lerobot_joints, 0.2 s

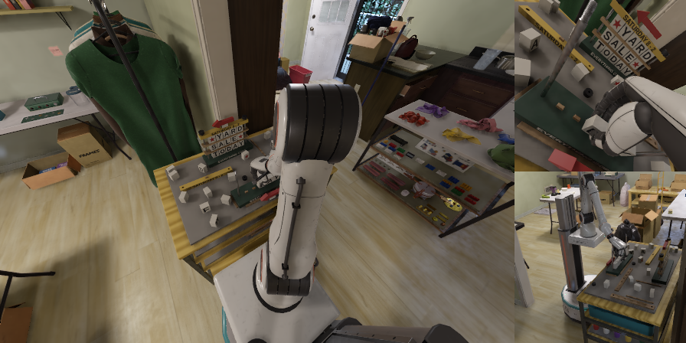R joints 34 10 138 93 19 -134, 482 -197 81, 0 -9 -100, 100 1 0, 21, tips 21 43 176, 34 85 178, 8 85 177, -15 61 79, -31 59 72. Torso joints 540. Base. Head -31 49. Camera 8 115 804, 56 -34 -75, -52 -85 0
{"j1.pos": 34.1, "j2.pos": 9.9, "j3.pos": 138.3, "j4.pos": 93.1, "j5.pos": 19.0, "j6.pos": -134.5, "grip.pos": 15, "thumb_x.pos": 20.8, "thumb_y.pos": 43.0, "thumb_z.pos": 175.9, "index_x.pos": 33.5, "index_y.pos": 85.4, "index_z.pos": 177.5, "middle_x.pos": 8.3, "middle_y.pos": 85.3, "middle_z.pos": 177.3, "ring_x.pos": -14.6, "ring_y.pos": 60.9, "ring_z.pos": 79.3, "little_x.pos": -31.3, "little_y.pos": 59.5, "little_z.pos": 72.3, "t1.pos": 539.7, "forward.pos": 0.0, "left.pos": 0.0, "turn_left.pos": 0.0, "pan.pos": -31.4, "tilt.pos": 48.7}

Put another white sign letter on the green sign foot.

{"j1.pos": 34.0, "j2.pos": 10.1, "j3.pos": 138.4, "j4.pos": 93.8, "j5.pos": 19.0, "j6.pos": -135.1, "grip.pos": 5, "thumb_x.pos": 22.8, "thumb_y.pos": 65.0, "thumb_z.pos": 169.4, "index_x.pos": 31.2, "index_y.pos": 73.5, "index_z.pos": 173.5, "middle_x.pos": 8.6, "middle_y.pos": 74.9, "middle_z.pos": 173.3, "ring_x.pos": -15.0, "ring_y.pos": 61.5, "ring_z.pos": 78.9, "little_x.pos": -30.2, "little_y.pos": 58.5, "little_z.pos": 72.7, "t1.pos": 539.5, "forward.pos": 0.0, "left.pos": 0.0, "turn_left.pos": 0.0, "pan.pos": -31.4, "tilt.pos": 48.7}
